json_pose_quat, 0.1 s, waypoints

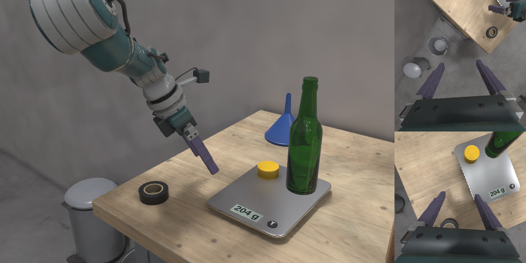R 223 -315 78, 40 -21 -89, -45 -89 0, 73. L 237 -29 273, 0 -15 -99, -71 -70 11, 80. Camera -292 -763 446, 68 61 -41, 66 -75 -4
{"right": {"position": [0.223, -0.315, 0.078], "rotation": [0.055, 0.947, -0.223, 0.226], "gripper": 0.073}, "left": {"position": [0.237, -0.029, 0.273], "rotation": [0.070, 0.922, -0.380, 0.029], "gripper": 0.080}}

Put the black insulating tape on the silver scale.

{"right": {"position": [0.137, -0.249, 0.064], "rotation": [0.053, 0.949, -0.215, 0.224], "gripper": 0.076}, "left": {"rotation": [0.070, 0.922, -0.380, 0.030]}}
